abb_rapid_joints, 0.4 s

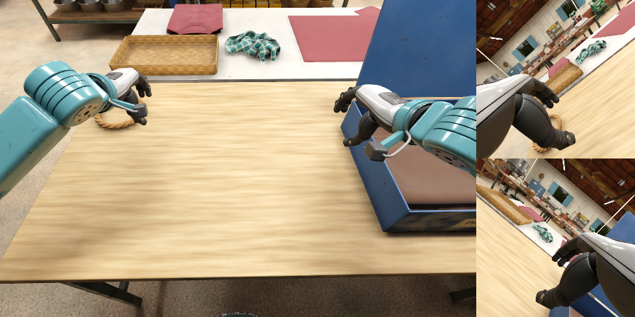R joints 39 57 -34 136 27 -71 56, 497 -219 212, 36 13 -92, 93 8 37, 60, tips 15 9 124, 21 84 125, 4 84 125. L joints 49 42 -38 117 22 -78 50, 577 221 193, 31 -5 -95, -95 -5 -31, 60, tips 15 -9 124, 21 -84 125, 4 -84 125. Torso joints 299. Base. Head 0 52. Camera 146 1 548, 61 0 -79, 0 -100 0
T_ROB_R: MoveAbsJ [39.4,57.1,-33.9,136.0,27.5,-71.1,55.9], vmax, fine, tool0;
T_ROB_R: g_MoveTo 60.2;
T_ROB_R: Set_thumb [15.0,9.1,124.1];
T_ROB_R: Set_index [21.1,84.1,125.2];
T_ROB_R: Set_middle [4.1,84.5,125.4];
T_ROB_L: MoveAbsJ [48.7,41.6,-38.1,116.6,21.9,-77.7,50.4], vmax, fine, tool0;
T_ROB_L: g_MoveTo 59.8;
T_ROB_L: Set_thumb [15.0,-9.3,124.2];
T_ROB_L: Set_index [21.1,-84.3,125.3];
T_ROB_L: Set_middle [4.0,-84.1,125.4];
Set_torso [299.4];
Set_base [0.0,0.0,0.0];
Set_head [0.0,52.1];

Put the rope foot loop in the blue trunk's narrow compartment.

T_ROB_R: MoveAbsJ [39.3,57.3,-33.8,135.8,27.6,-70.8,55.9], vmax, fine, tool0;
T_ROB_R: g_MoveTo 60.3;
T_ROB_R: Set_thumb [15.0,9.1,124.2];
T_ROB_R: Set_middle [4.2,84.7,125.4];
T_ROB_L: MoveAbsJ [48.8,41.5,-38.2,116.5,21.8,-77.8,50.4], vmax, fine, tool0;
T_ROB_L: Set_thumb [15.1,-9.7,124.1];
T_ROB_L: Set_index [21.0,-84.5,125.3];
T_ROB_L: Set_middle [4.0,-84.6,125.4];
Set_base [0.5,50.7,-0.1];
